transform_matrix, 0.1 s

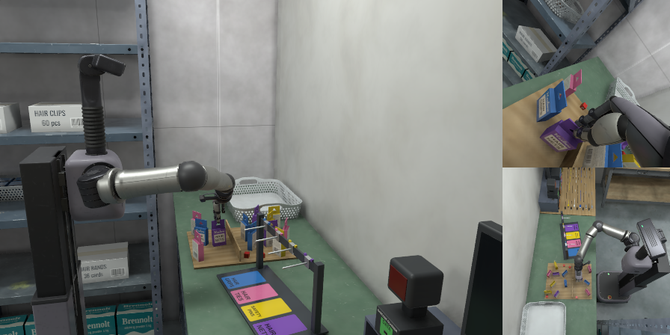R 460 93 116, 0 0 -100, -3 100 0, 0, tips 13 32 105, 20 43 106, 5 45 106, -9 34 55. Base. Camera 254 -1393 721, 21 94 -26, 98 -22 1
matrix: -1.000 -0.025 0.000 0.460 -0.025 1.000 0.002 0.093 0.000 0.002 -1.000 0.116; gripper: 0.000; thumb: 0.013 0.032 0.105; index: 0.020 0.043 0.106; middle: 0.005 0.045 0.106; ring: -0.009 0.034 0.055
base: 0.000 0.000 0.000

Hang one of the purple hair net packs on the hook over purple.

matrix: -1.000 -0.004 -0.001 0.458 -0.004 1.000 0.003 0.068 0.001 0.003 -1.000 0.136; gripper: 0.001; thumb: 0.014 0.042 0.102; index: 0.019 0.040 0.104; middle: 0.005 0.040 0.104; ring: -0.009 0.034 0.053
